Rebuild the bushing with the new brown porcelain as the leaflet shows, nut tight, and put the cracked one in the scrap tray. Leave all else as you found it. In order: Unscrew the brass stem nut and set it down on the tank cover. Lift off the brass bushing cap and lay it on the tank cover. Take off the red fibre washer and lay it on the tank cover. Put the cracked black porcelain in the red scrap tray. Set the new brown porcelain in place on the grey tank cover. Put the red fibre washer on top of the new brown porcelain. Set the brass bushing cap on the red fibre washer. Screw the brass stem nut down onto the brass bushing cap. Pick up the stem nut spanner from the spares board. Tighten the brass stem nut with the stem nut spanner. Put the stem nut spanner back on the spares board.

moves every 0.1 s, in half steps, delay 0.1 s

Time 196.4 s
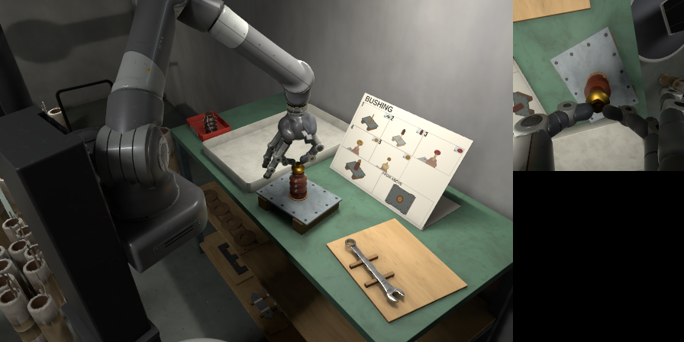C535 R522676507500600500402500478014t500480658i530603673m500517660r470595677e445547492

Ri500514491r500517491
Ri500515490r500521487
R502500499500474500500t500501500i500512491r500518487
R501500497500430500500i500509493r500512490
R503500497500402500500r500508493
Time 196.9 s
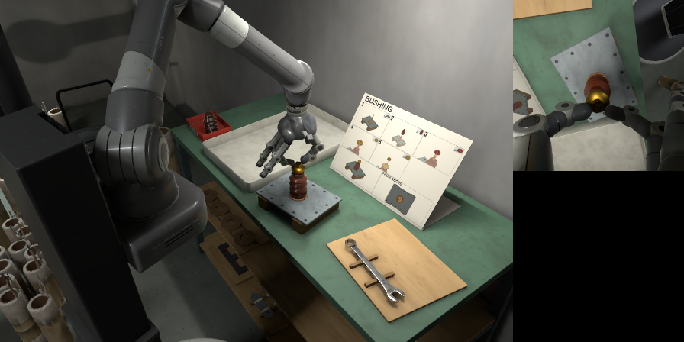C535 R522676507500600500405500470019t500478658i530618663m500519660r470615664e446546491

R503500497500394500500i500505495r500505496
R502498499500392500500i500503497
R500498500500392500500r500502499
R500500500500394500500
R500500500500394500500
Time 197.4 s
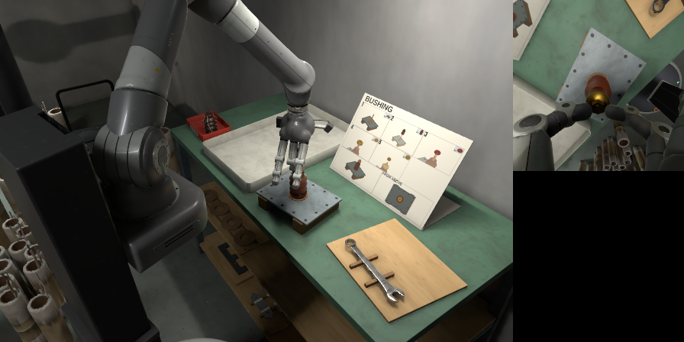C535 R522676506500600500475500403018t500478658i530624658m500519660r470625657e456538482

R501498502500392500500
R502500499500394500500
R502500499501394502500
R500500500501394502500
R501498502500394500500
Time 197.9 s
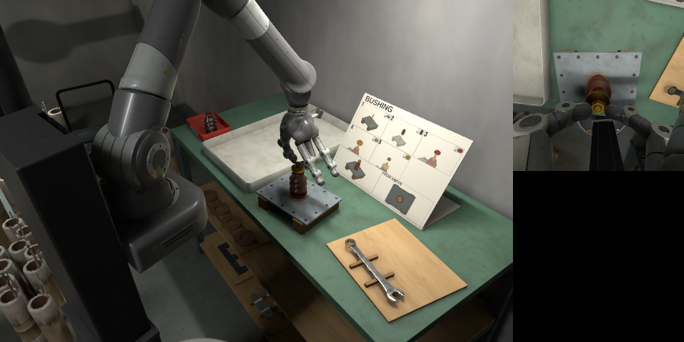C535 R523676506500600500563499423018t500478658i530624657m500519660r470625657e466533473

R500498500500394500500
R500500500500394500500
R501500502500394500500
R501500502501392502500
R498500501501392502500
